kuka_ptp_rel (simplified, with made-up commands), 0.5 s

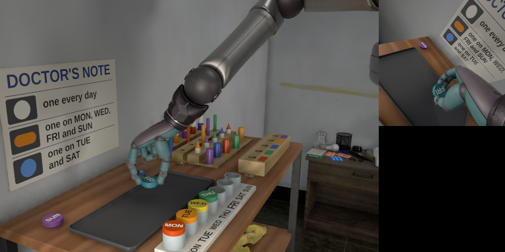R joints 42 90 56 98 38 -43 -95, 590 38 57, 0 0 -100, 100 7 0, 30, tips 15 24 124, 24 68 125, 5 68 125, -10 41 57, -21 41 52. Torso joints 803. Base. Camera 320 747 362, 24 -94 -24, -97 -25 0

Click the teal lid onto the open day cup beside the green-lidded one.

PTP_REL {A1 10.60, A2 0.92, A3 -3.05, A4 18.60, A5 -11.73, A6 -9.50, A7 7.08}
GRIP(14.8)
SET_ring({ring_x 0.2, ring_y 1.9, ring_z -1.3})
SET_torso({t1 -0.9})
